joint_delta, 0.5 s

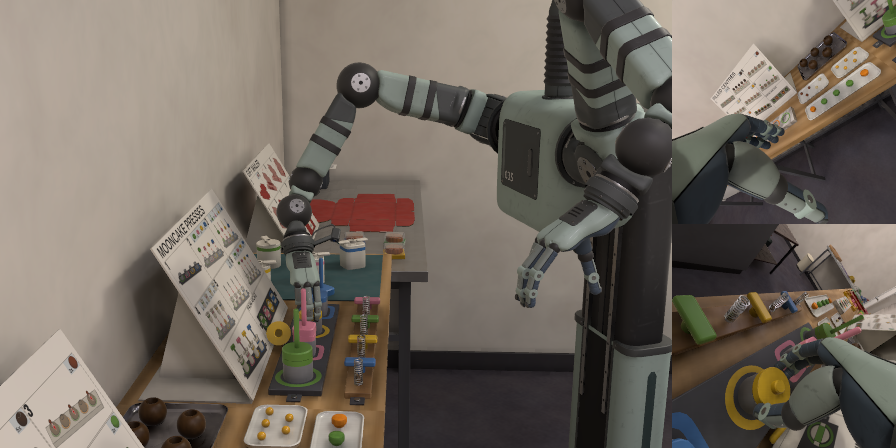R joints 112 15 8 88 -26 -26 -85, 496 -125 42, -1 0 -100, 7 100 0, 40, tips 13 11 105, 20 63 105, 5 64 105, -9 36 46. L joints 156 11 -82 126 -62 -16 -48, 307 471 273, 0 0 -100, -100 0 0, 81, tips 13 10 103, 18 -89 104, 3 -89 105, -11 -90 102. Torso joints 807. Base. Camera 805 1329 625, -23 -94 -26, -97 25 -2

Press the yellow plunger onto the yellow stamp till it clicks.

R498501500500499502499517t500491500i500511500m500510500r500499504 L500500500500500500500500 B500500500
